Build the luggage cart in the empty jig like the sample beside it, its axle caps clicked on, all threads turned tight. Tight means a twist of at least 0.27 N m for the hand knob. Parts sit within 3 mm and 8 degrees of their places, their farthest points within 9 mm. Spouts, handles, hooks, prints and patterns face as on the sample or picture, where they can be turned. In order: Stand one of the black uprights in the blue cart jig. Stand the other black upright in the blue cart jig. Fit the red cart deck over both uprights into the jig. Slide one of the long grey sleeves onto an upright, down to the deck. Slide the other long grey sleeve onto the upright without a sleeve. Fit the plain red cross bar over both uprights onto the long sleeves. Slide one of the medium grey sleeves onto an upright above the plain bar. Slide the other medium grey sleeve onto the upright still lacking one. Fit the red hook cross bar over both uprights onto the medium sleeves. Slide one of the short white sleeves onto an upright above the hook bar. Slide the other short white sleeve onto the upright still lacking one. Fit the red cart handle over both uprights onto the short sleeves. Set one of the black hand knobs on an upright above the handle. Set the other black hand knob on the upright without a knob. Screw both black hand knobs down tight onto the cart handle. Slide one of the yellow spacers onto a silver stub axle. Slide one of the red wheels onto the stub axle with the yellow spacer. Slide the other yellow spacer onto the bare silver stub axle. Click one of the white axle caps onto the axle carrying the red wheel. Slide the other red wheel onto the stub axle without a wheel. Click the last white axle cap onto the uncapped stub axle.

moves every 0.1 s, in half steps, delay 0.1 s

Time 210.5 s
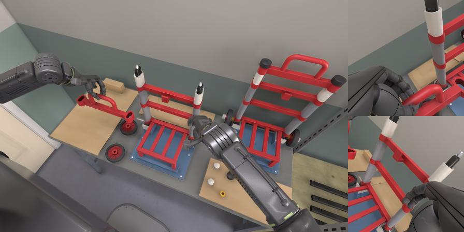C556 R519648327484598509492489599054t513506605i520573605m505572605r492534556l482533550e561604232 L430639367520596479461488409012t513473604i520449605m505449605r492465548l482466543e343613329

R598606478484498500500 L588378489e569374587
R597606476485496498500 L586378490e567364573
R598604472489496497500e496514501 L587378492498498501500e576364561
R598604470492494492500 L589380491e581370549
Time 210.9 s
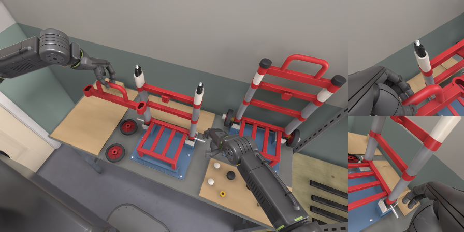C556 R534665324483599499490499599054t513506605i520573605m505572605r492534556l482533550e561605230 L445621365520595476461486409012t513473604i520449605m505449605r492465548l482466543e354597344

R597604468497492488500 L591380493e588374537
R596604464500490485500 L595384493501500498500e593382525
R593604461506488482500 L598386495503500497500e597386514
R587602461508488481500 L602392496505500497500e598384501
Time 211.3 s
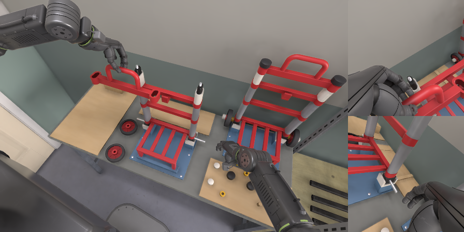C556 R550682319487599495485503599054t513506605i520573605m505572605r492534556l482533550e560609230 L460602364520595476462485409012t513473604i520449605m505449605r492465548l482466543e368576351

R575602464509488481500 L605396499507500496500e598382489
R557596473508492483500 L608406503509500496500e599384476
R540584479505494488500 L607418505511500495500e599392466
R522566488504496491500 L600442505511498495500e594410463
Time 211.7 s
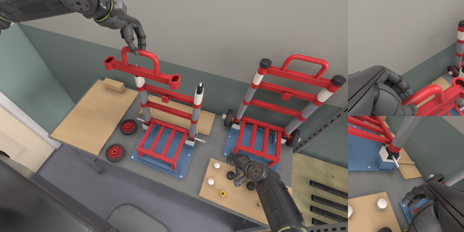C556 R565701313497600499479500598054t513506605i520573605m505572605r492534556l482533550e556618231 L479584365521595479461488409012t513473604i520449605m505449605r492465548l482466543e387553349

R509546494 L588470506511498493500e583438468
R501526498 L565506504509500494500
R498512499 L542536503
L519546501
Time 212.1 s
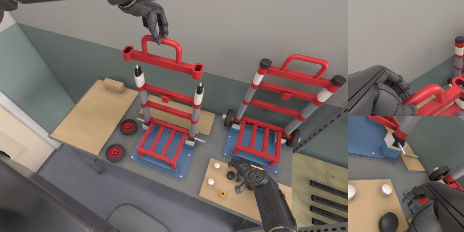C556 R567709312500600500478500597054t513506605i520573605m505572605r492534556l482533550e554622233 L493580366523596484462494408012t513473604i520449605m505449605r492465548l482466543e398546345

L506542500
L498526499502500499500
hold
L497504497
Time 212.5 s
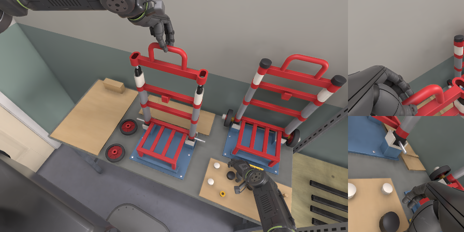C556 R567709312500600500478500597054t513506605i520573605m505572605r492534556l482533550e554622233 L495587366524596485461495408012t513473604i520449605m505449605r492465548l482466543e399548346

hold
hold
hold
hold
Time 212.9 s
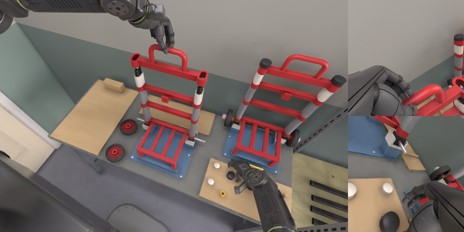C556 R567709312500600500478500597054t513506605i520573605m505572605r492534556l482533550e554622233 L495587366524596485461495408012t513473604i520449605m505449605r492465548l482466543e399548346

hold
R494496502 L492498500
hold
L492498500
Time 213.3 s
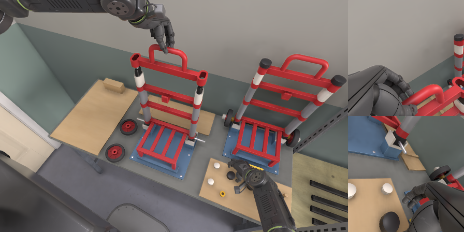C556 R567709312500600500478500597054t513506605i520573605m505572605r492534556l482533550e554622233 L495587366524596485461495408012t513473604i520449605m505449605r492465548l482466543e399548346

hold
hold
hold
R498506499 L496502499499502496500
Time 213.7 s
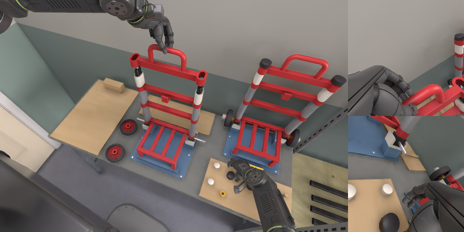C556 R566709312500600500478500597054t513506605i520573605m505572605r492534556l482533550e554622233 L495587366524596485461495408012t513473604i520449605m505449605r492465548l482466543e398548346

R496516499t500505500i499497500m500497500r500500499l500500499 L494506500
R496528501t500502500i500498500m500498500 L494510500497502497500
R496534501t500506500i500497500m500497500 L496510499
R498538501t500499500i500499500m500500499 L498512499
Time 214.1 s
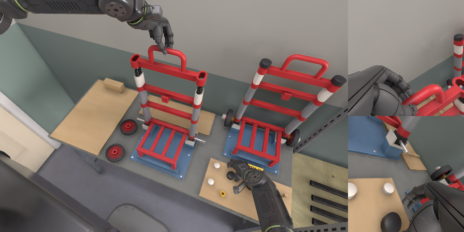C556 R566712313500600500478500597049t513509605i520571605m505570605r492534555l482533550e552625234 L494588366525595484460495408012t513473604i520449605m505449605r492465548l482466543e397549347

R498536499m500501500r500500501 L498514499
R498530499i500501500m500501500l500500501 L498516499
R497522497 L495518497
L495520497i498509497m500510496r500499499l500499499
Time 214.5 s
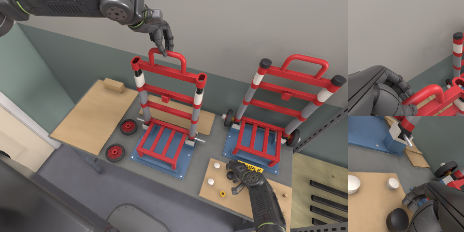C556 R566718313500600500478500597050t513508605i520570605m505571605r492534556l482533550e549629237 L495591366525595483460495408012t513473604i520449605m505449605r492465548l482466543e397550348

L496522499
L496526499
L496530499e501508504
L496528499
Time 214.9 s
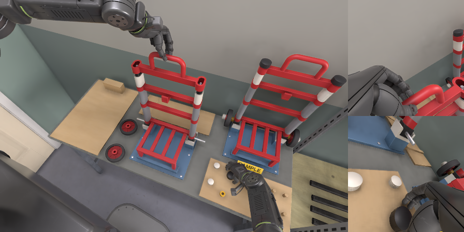C556 R566719312500600500478500597050t513508605i520571605m505571605r492534556l482533550e549630237 L495595366525595483460495408012t513473604i519449605m506449605r492464547l482465543e397552348

L496524499
hold
hold
hold
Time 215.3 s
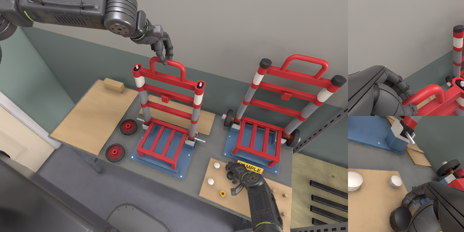C556 R566719312500600500478500597050t513508605i520571605m505571605r492534556l482533550e549630237 L495599366525595483460495408012t513473604i519449605m506449605r492464547l482465543e397553349

Rt500503500i500497500m500497500 Lt501487496i500506498m499507497
R498500501t500505500i500495500m500495500 L496498499t500496499i500502499m500503499
Ri500495500m500495500 Lt500501500i500499500m500499500
R498502501t500504500i500495500m500495500 Lt500501500i499499500
R498500499t500504500i500495500m500495500 Lt500501500i499498500m500498500
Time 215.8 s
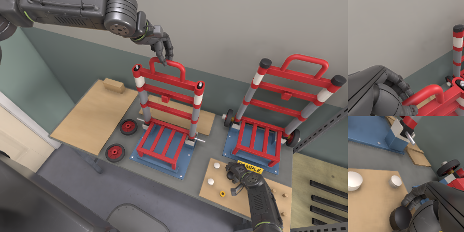C556 R566719313500600500478500597041t513512605i520566605m505566605r492534556l482533550e548630237 L494599366525595483460495408014t513475605i519448605m506448606r492464547l482465543e397553349

Rt500504500i500495500m500495500 Lt500502500i500498500m500498500
Rt500504500i500495500m500495500 Lt500505500i500494500m500493500r500500501l500500501
Rt500504500i500495500m500495500 Lt500506500i501494500m500492500r500502503
Rt500500499i500494500m500495500 Li501495500m500494500r500501505l501502504
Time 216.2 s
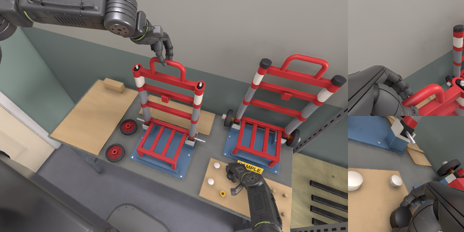C556 R566719313500600500478500597033t513516605i520561605m505561605r492534556l482533550e548630237 L494599366525595483460495408020t513477605i519445605m506445606r492464547l481465543e397553349

Rt500505499i500498499m500499499r500500499l500500499 Lt499502500r500501503l501503504
R498496499t501513498i499496499m500497499r500500498l500500498 L498498499r500500502l501501504
R498486499t501520495i499494498m500494497r500500497l501500498 L494488502501500498500r500499503l500500503
R498472499t501519495i499492498m500492497l501500498 L490474503r500500503
